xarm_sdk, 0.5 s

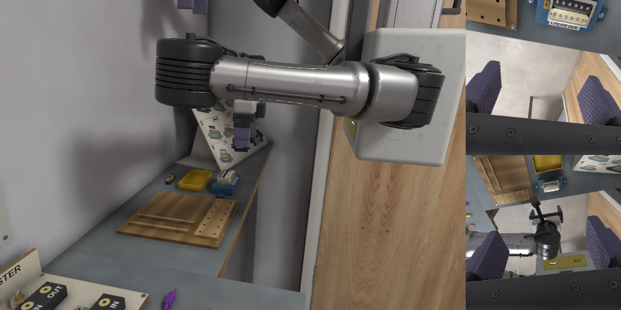R 500 31 487, 0 0 -100, 0 -100 0, 94. L 351 47 167, 0 0 -100, -1 -100 0, 94. Base. Camera 211 849 381, 20 -93 -31, -97 -22 3
right.set_servo_cartesian([499.8, 30.5, 487.0, -180.0, 0.0, 0.0])
right.set_gripper_position(850)
left.set_servo_cartesian([351.3, 47.5, 167.3, -179.9, -0.1, -0.4])
left.set_gripper_position(850)
base.move(0.0, 0.0, 0.0)

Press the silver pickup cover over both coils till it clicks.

right.set_servo_cartesian([500.0, 30.3, 487.2, -180.0, 0.0, 0.0])
left.set_servo_cartesian([350.4, 48.1, 168.6, -179.8, 0.2, -0.4])
